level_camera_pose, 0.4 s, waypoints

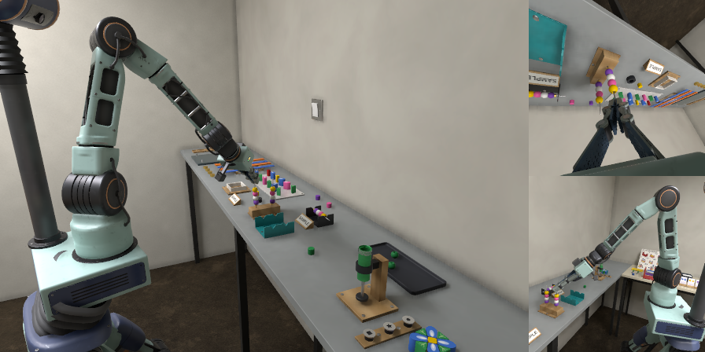R -46 375 1183, 34 68 65, -89 1 46, 1. Base. Camera 516, -1 30 96, 100 3 0
R489594546534568565411501546001 B500500500

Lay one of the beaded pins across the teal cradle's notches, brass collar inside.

R488582545533568566412496548000
